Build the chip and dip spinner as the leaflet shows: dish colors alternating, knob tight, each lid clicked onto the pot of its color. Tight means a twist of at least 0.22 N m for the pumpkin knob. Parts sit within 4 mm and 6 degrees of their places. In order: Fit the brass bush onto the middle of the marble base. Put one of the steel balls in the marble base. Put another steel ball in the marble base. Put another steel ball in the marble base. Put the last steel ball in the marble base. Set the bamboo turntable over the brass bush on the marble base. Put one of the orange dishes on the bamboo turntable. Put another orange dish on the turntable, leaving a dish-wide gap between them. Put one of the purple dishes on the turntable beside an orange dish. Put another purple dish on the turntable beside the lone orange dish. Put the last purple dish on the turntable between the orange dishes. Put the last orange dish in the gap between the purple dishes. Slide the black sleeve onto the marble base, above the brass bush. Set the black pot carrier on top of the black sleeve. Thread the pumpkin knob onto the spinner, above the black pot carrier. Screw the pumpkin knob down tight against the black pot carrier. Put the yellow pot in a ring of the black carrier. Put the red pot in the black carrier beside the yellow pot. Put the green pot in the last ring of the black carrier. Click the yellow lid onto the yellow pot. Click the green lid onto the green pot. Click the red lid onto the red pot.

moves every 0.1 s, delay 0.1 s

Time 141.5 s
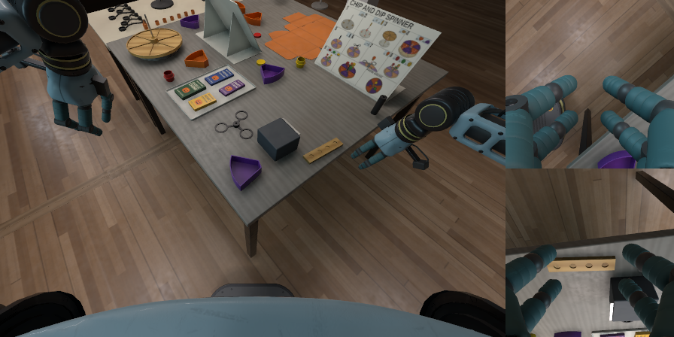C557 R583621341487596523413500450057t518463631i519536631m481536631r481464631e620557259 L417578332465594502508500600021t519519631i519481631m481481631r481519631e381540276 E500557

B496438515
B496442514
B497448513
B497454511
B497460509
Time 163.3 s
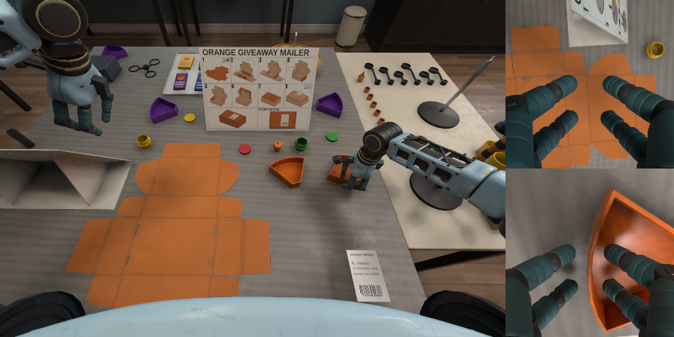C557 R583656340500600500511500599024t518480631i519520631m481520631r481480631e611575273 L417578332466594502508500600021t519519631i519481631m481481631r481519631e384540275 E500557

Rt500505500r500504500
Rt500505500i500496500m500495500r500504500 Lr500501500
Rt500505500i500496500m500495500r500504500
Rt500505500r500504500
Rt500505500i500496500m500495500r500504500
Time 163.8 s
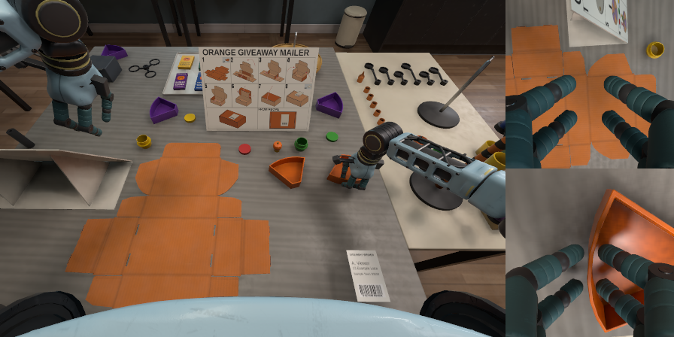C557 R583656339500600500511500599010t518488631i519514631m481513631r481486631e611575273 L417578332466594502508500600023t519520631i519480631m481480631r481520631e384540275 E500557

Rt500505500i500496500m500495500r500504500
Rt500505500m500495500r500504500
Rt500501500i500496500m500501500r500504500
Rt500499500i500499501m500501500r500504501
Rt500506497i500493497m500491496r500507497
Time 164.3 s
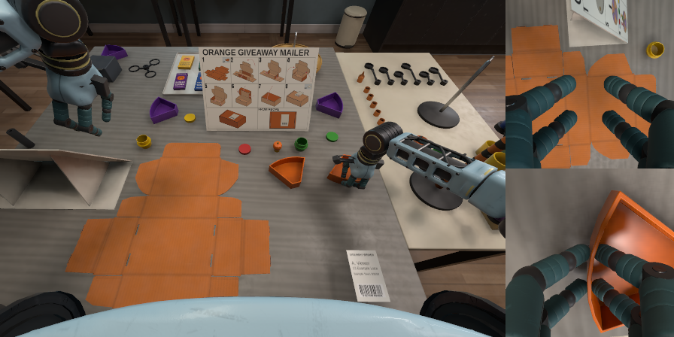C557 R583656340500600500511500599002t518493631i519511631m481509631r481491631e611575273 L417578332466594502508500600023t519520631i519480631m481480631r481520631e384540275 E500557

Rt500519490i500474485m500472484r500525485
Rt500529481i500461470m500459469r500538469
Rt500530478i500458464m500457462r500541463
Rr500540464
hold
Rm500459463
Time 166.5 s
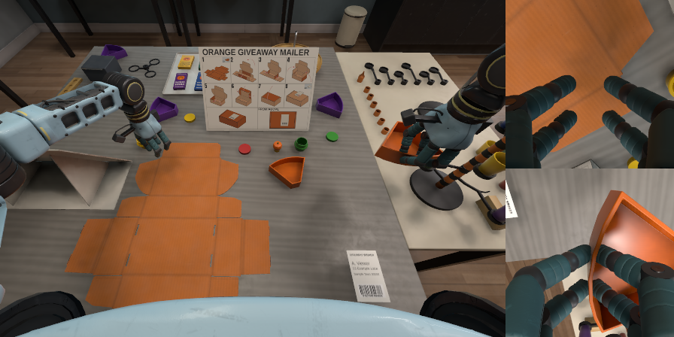C557 R589590317500600502511498599000t519496630i519509630m481507630r481494630e626550251 L423636360500600498419501558023t519520631i519480631m481480631r481520631e400561290 E500557

R505454478
R503471486
R502484492
hold
hold
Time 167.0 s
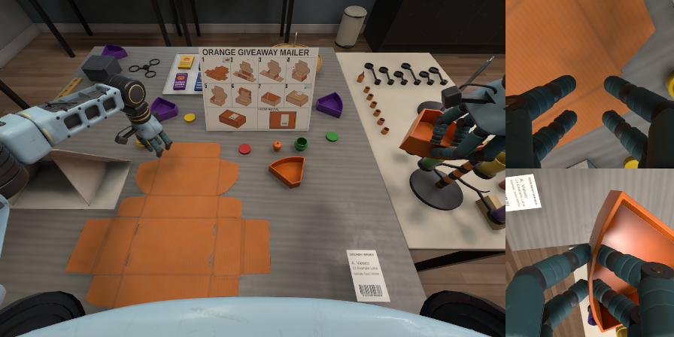C557 R591576310499600501511499599000t519496630i519509630m481506630r481494630e627547247 L423637361500600499418500557023t519520631i519480631m481480631r481520631e400562290 E500557

hold
hold
B500500497
R499499499 B498499489
B496499476
B494499463
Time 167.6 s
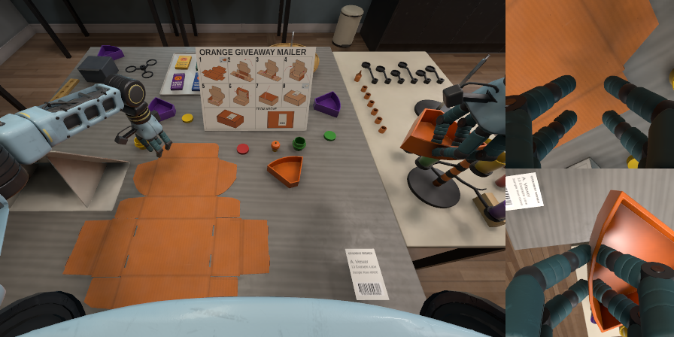C557 R591576310500600500511500599000t519496630i519509630m481506630r481494630e627547248 L423637361500600499418500557023t519520631i519480631m481480631r481520631e400562289 E500557

B492498451
B490498441
B489498433
B488498426
B487497421
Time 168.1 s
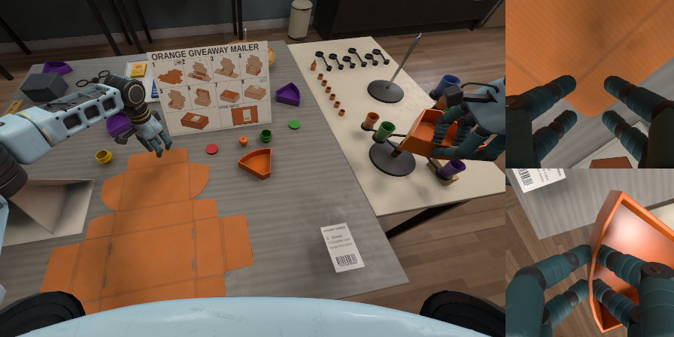C557 R591576310499600501511500599000t519496630i519509630m481506630r481494630e626547251 L423637361500600499418500557023t519520631i519480631m481480631r481520631e398562288 E500557

B487497418
Rm500458460 B487497419
B487497421
B488497425
B489498431
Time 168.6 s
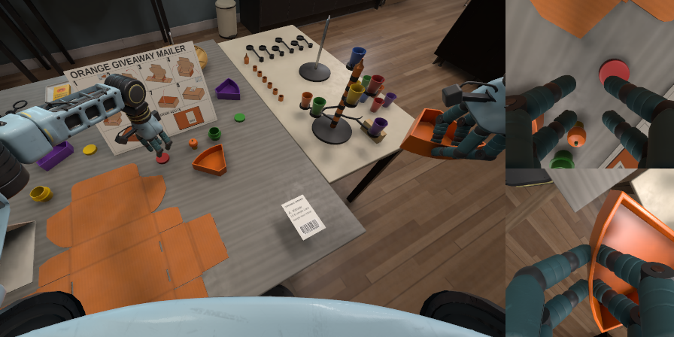C557 R591576311500600501511499599000t519496630i519509630m481506630r481494630e627547253 L423637361500600499418500557023t519520631i519480631m481480631r481520631e399562290 E500557

B491498440
B493498451
B494498462
B496499475
B498499488
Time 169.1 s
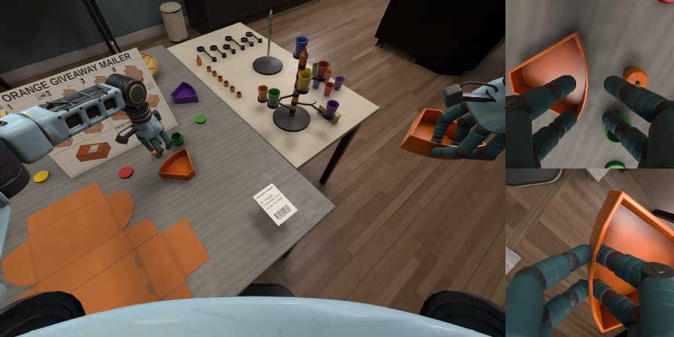C557 R591576311499600501511499599000t519496630i519509630m481506630r481494630e627547250 L423637361500600499418500557023t519520631i519480631m481480631r481520631e401562291 E500557

hold
hold
hold
hold
hold
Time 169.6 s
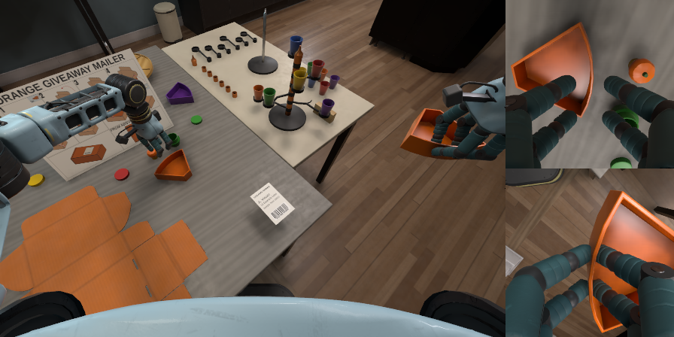C557 R591576311500600501511499599000t519496630i519509630m481506630r481494630e628547249 L423637361500600499418500557023t519520631i519480631m481480631r481520631e402562292 E500557

L501511500
L501522501
L501529501
L501528501
L501520500501501500500
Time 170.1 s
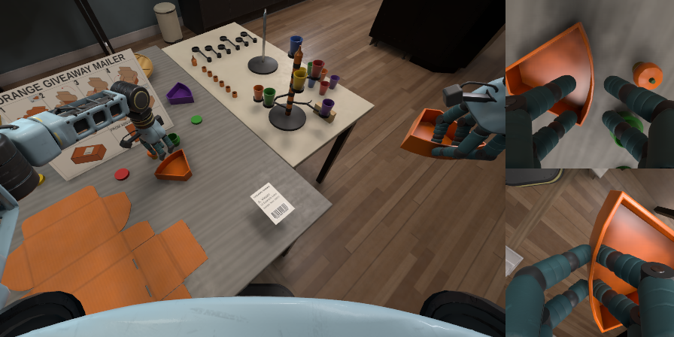C557 R591576311500600501511499599000t519496630i519509630m481506630r481494630e628547249 L423643362500600499418500557023t519520631i519480631m481480631r481520631e403564292 E500557

L501511500
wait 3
Rt499527481r501539466
hold
L502501501
hold
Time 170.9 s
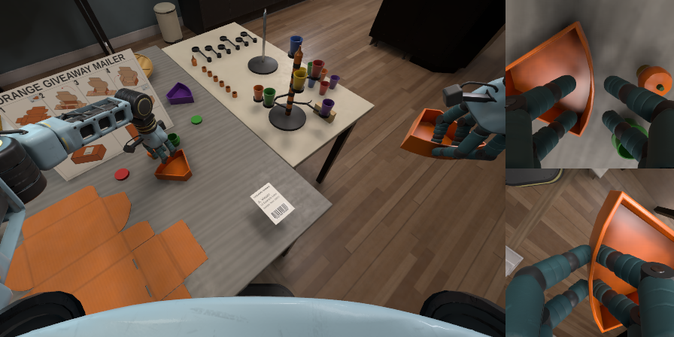C557 R591576311500600501511499599000t518496630i519509630m481506630r481494630e628547249 L424647362500600500418500558023t519520631i519480631m481480631r481520631e404567292 E500557

hold
L501500501
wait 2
L500509501
L499518501499499500500
L499525501
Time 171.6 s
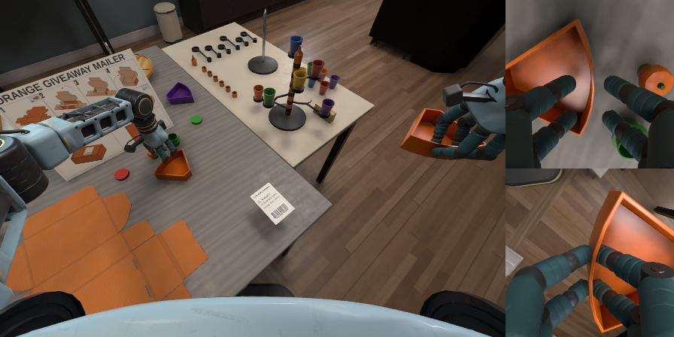C557 R591576311500600501511499599000t518496630i519509630m481506630r481494630e628547249 L424647362500600500418500558023t519520631i519480631m481480631r481520631e405567293 E500557

L500526501
Rm501458459r501539466 L500519501
hold
L501504500
hold
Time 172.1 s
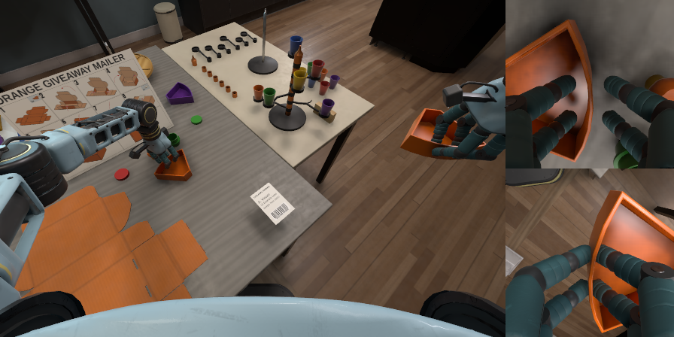C557 R591576311500600501511499599000t518496630i519509630m481506630r481494630e628547249 L423656362500600499418501557023t519520631i519480631m481480631r481520631e410571294 E500557

hold
hold
Lt500496500i500506500m500505500r500495500
hold
Lt500496500m500505500r500495500
Lt500496500i500506500m500505500r500495500
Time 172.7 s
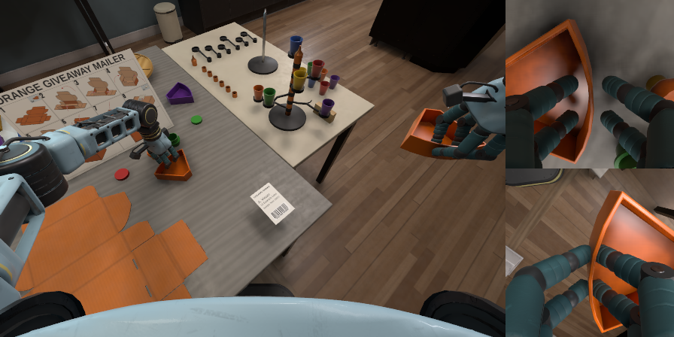C557 R591576311500600501511499599000t518496630i519509630m481506630r481494630e628547249 L423656362500600499418501557017t519517631i519484631m481483631r481517631e410571294 E500557

Lt500496500i500506500m500505500r500495500
Lt500496500i500506500m500505500r500495500
Lt500496500i500506500m500505500r500495500
Lt500496500i500506500m500505500r500495500
Lt500496500m500505500r500495500
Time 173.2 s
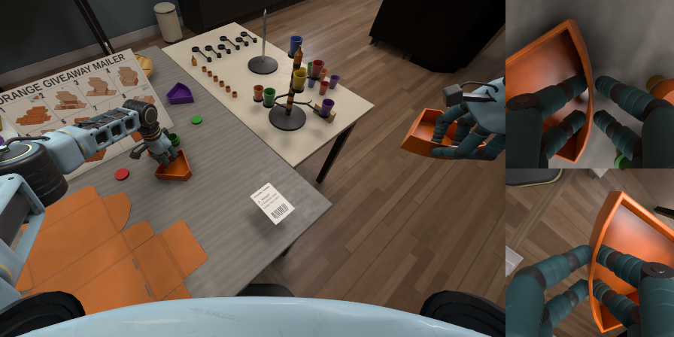C557 R591576311500600501511499599000t518496630i519509630m481506630r481494630e628547249 L423656362500600499418501557004t519512631i519491632m481489631r481511631e410571294 E500557

Lt500495500i500501499m500505500r500499500
Lt500494497i500512494m500510495r500489495
Lt500482490i500530481m500527483r500471482
Lt500473481i500542464m500539466r500459466
Lt500471479i500543460m500541463r500457462
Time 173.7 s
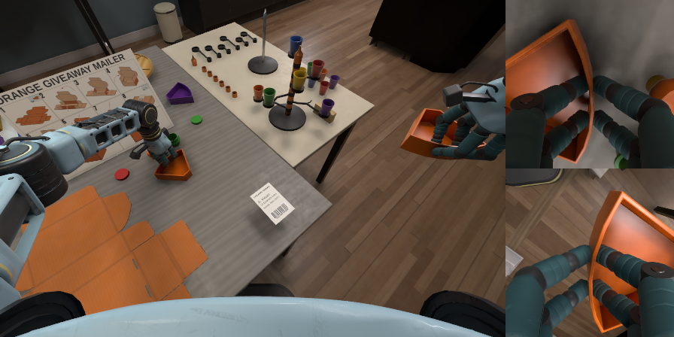C557 R591576311500600501511499599000t518496630i519509630m481506630r481494630e628547249 L423656362500600499418501557000t519508631i519494631m481494631r481508631e410571294 E500557

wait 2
Lt500473481
Rm500458458r501539467
R501500500 L501493500
R501498500 L501481500
R501497500 L501465499500499500500
L501451497500497500500e477474493
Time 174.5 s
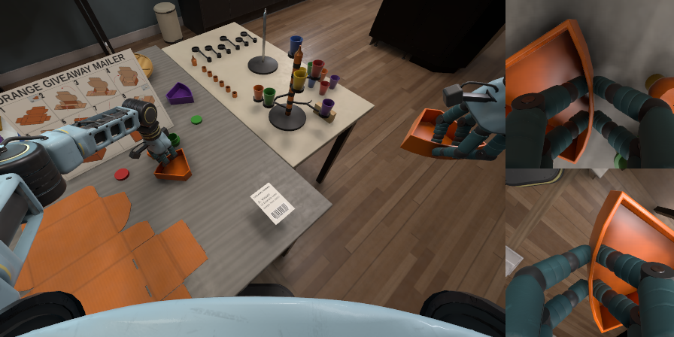C557 R591576311500600501511499599000t518496630i519509630m481506630r481494630e628547249 L424654362500600499418500557000t519507630i519495631m481494630r481507631e409571294 E500557

L505440490500492500500
L509432480500485500500
L512427470499478500500
L514425465499474500500
L515425463498473499500
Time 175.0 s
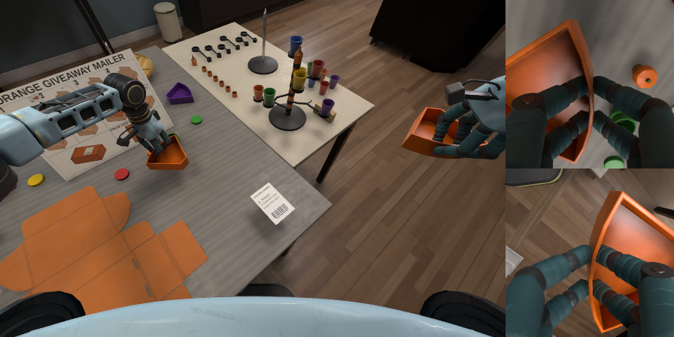C557 R591575311499600501511499599000t518496630i519509630m481506630r481494630e628547249 L425632357500600501411499546000t519507630i519495631m481494630r481507631e397560289 E500557

L515426463498472499500e479474481
L515426463498472499500e482473482
L516425463498472499500
L516427464498473499500
L515429465498473500500
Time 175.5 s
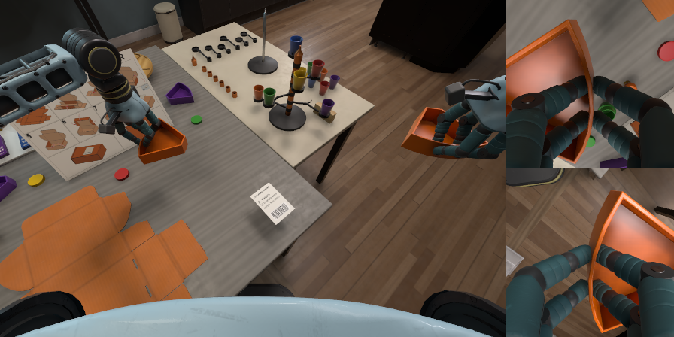C557 R591575311500600501511500599000t518496630i519509630m481506630r481494630e628547249 L431602343500600501400500510000t519507629i519495631m481494630r481507631e388549280 E500557

L513437469498476500500
L511448475498480500500
L508463482498486500500
L505479490
hold
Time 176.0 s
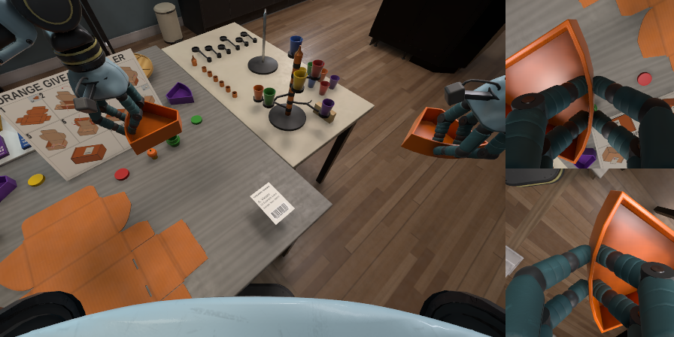C557 R591575311500600501511499599000t518496630i519509630m481506630r481494630e628547249 L435578331500600500402500479000t519507629i519495631m481494630r481507631e386543277 E500557

hold
hold
hold
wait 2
R503502502
hold
